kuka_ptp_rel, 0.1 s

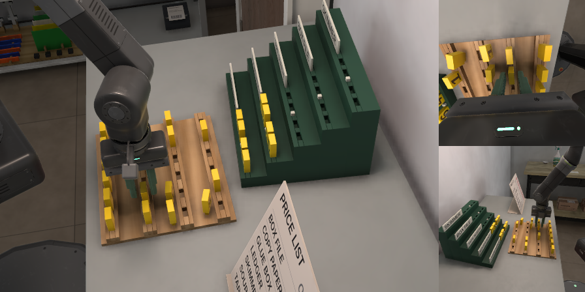R joints 44 42 108 0 31 70, 296 -316 53, 0 1 -100, -91 40 1, 26. Torso joints 527. Base. Camera 49 -1020 901, 36 60 -72, 82 -57 -6

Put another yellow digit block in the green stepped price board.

PTP_REL {A1 -0.11, A2 0.21, A3 0.12, A4 -0.41, A5 -0.38, A6 0.46}
GRIP(0.0)
